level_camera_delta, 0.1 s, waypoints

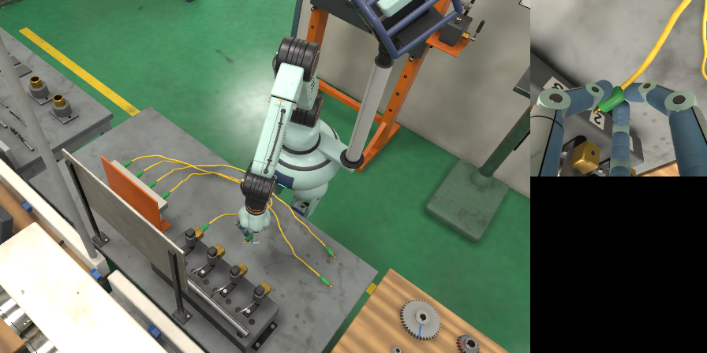R 72 1146 675, 0 100 -2, 94 0 -35, 12, tips 0 -15 147, 10 8 145, -9 9 144. Base. Camera 2117, 8 78 62, 100 -10 0

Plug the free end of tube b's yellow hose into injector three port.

R443499485500500501488t500512495i491493495m508492495 B500500500
